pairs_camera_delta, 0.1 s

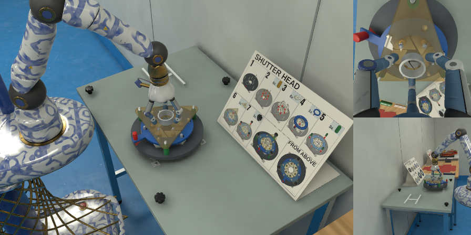R -39 -4 1293, 10 75 66, 86 -39 32, 66, tips 0 -41 146, 35 20 147, -36 20 147. Base. Camera 994, -4 -72 -69

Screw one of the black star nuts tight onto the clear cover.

position x=-1 y=-3 z=-3 grip=+1 thumb thumb_x=+0 thumb_y=-1 thumb_z=+0 index index_x=+0 index_y=+0 index_z=+0 middle middle_x=-1 middle_y=+0 middle_z=+0 | base forward=+0 left=+0 turn_left=+0.0
